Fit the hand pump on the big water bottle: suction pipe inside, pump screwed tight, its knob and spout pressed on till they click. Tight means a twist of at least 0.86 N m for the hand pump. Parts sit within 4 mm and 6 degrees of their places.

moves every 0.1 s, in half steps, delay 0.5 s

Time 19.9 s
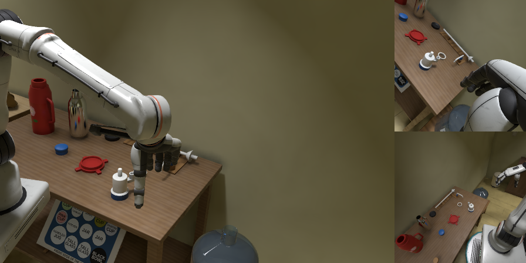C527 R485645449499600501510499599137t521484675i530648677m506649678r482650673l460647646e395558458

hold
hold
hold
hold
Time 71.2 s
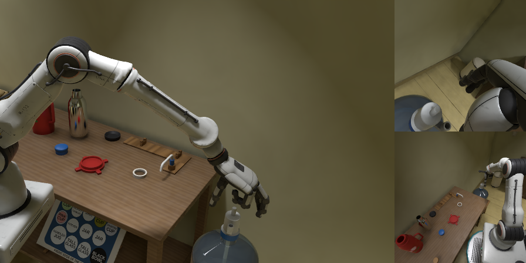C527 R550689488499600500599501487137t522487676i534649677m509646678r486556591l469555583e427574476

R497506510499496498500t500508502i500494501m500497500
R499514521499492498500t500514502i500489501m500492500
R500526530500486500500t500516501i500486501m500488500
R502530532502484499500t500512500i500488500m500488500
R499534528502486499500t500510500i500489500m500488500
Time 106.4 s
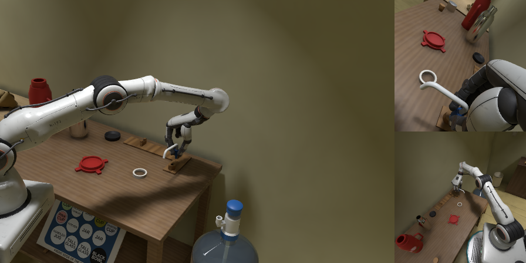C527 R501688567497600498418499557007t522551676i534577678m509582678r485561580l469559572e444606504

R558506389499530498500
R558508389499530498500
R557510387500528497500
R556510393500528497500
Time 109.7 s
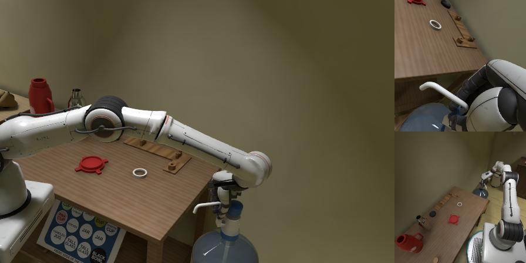C527 R539698493501600502474498597007t521551676i534577678m509582678r486561580l469559572e453608465

hold
hold
hold
hold
R497500500
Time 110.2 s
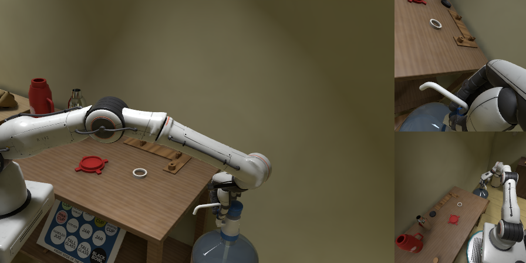C527 R539699493501600502474498597007t521551676i534577678m509582678r486561580l469559572e453608465

R497504500
R497508500
R497512500
R497512500
R497510500
R496512498
R496518498
R494522499
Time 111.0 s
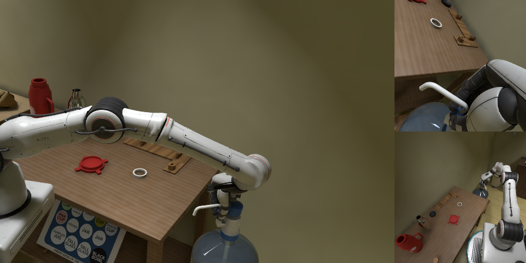C527 R539701493501600502474498597007t521551676i534576678m508581678r486561580l469559572e453609465

R494526499
R493530498
R493534498
R493538498498500501500
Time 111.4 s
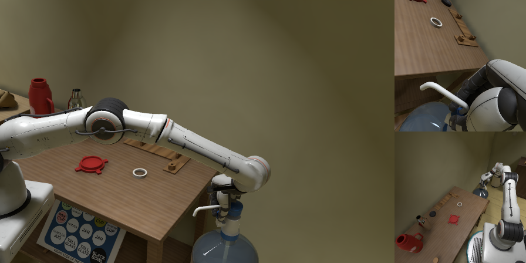C527 R539701493501600503474498597007t521551676i534576678m508581678r486561580l469559572e453609465

R492542499
R490546497
R490552497
R498500501498500501500
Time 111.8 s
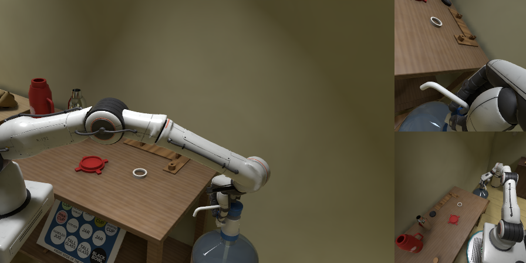C527 R539702493502600503474498597006t521551676i534576678m508582677r486561580l469559572e453609465

hold
hold
hold
hold
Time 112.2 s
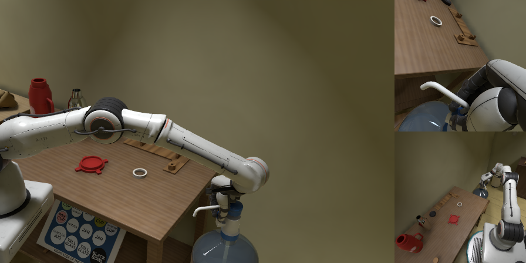C527 R539702493502600503475498597006t521552675i534576678m508582677r486561580l469559572e453609465

hold
R496500501498500501500t502521493i497490496m500489495
Rt500504499i499498499m500498499
Rt500499500i500501500m500501500
Rt500499500i500502500m500501500
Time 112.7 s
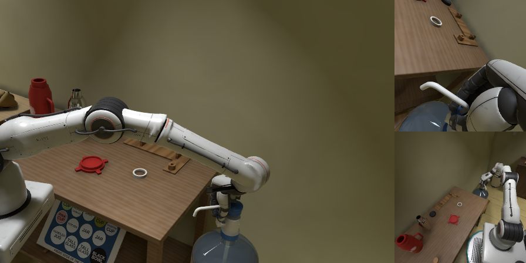C527 R539702493502600503475498597006t521552676i534576678m508582678r486561580l469559572e453608465

R497500500t500499500i500502500m500502500
Rt500498500i500503500m500502500
Rt501493500i501511500m500507500r500498503l501498503
R497494500t501487500i500519500m500514500r500496505l500499505
R497474500t500486501i499519500m501515500r500497509l501496506
R498448501t500492500i499511500m501508500r500499506l501498507
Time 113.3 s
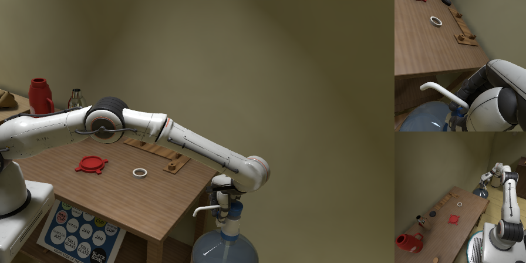C527 R539702493501600502475498597011t521549676i534578678m508585678r486561580l469559572e453608465

R496422501i499503500m500501500r500500504l501499506
R490406500t500499500r500500503
R479402496m500499500r500500503l501500503
R467408493r500500503
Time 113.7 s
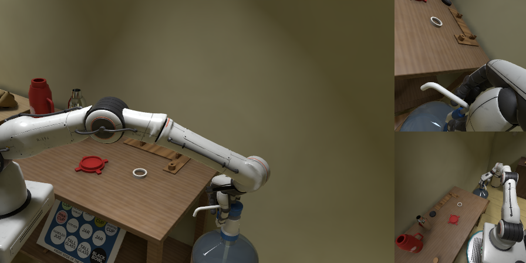C527 R539698493501600502475498597043t521535677i534598678m509600678r486557587l469556578e453608465

R457420490r500500503
R454434490
R461452492
R472466494
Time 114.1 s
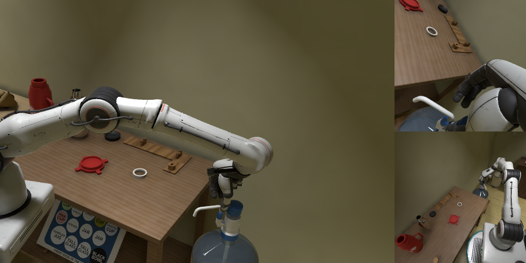C527 R537682492502600502475499597045t521534677i533599678m509599678r486557591l470556583e448598465

R485482497
hold
hold
hold
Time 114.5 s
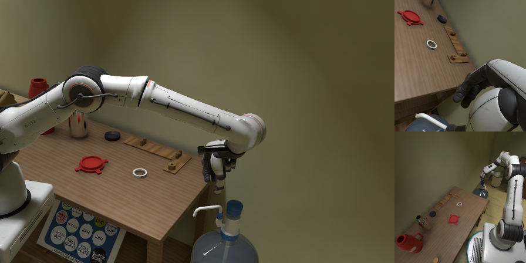C527 R529667490502600502475499597045t521533677i533599678m509599678r486557593l470555584e439586464

hold
hold
R497500502
hold
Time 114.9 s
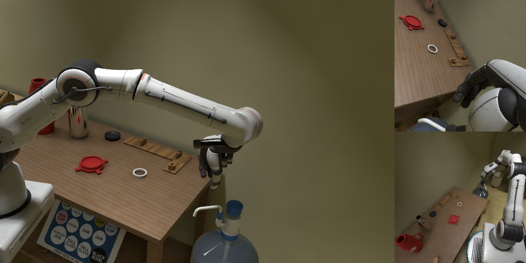C527 R527665490501600502475498597045t521533677i533599678m509599678r486557593l470555584e438584464

hold
hold
hold
hold
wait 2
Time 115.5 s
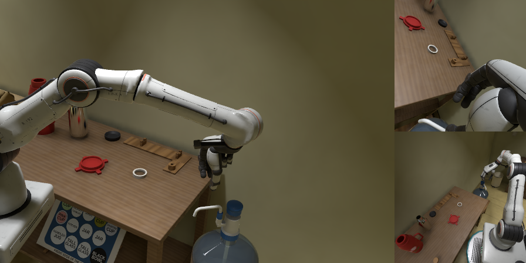C527 R527665490501600502475498597045t521533677i533599678m509599678r486557594l470555584e438584464

hold
hold
hold
hold
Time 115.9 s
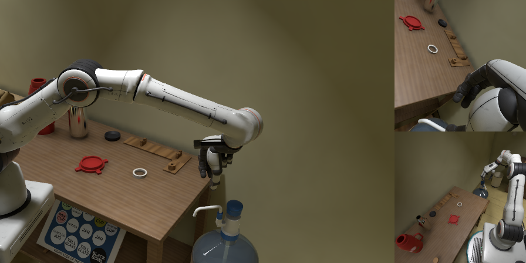C527 R527665490501600502475498597045t521533677i533599678m509599678r486557594l470555584e438584464

hold
hold
hold
hold
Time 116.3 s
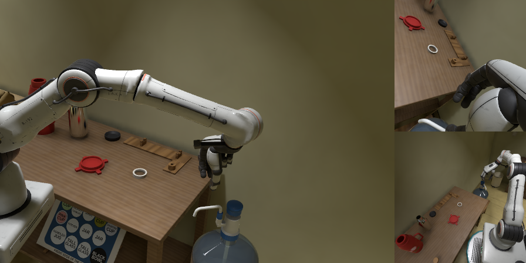C527 R527665490501600502475498597045t521533677i533599678m509599678r486557594l470555584e438584464

done
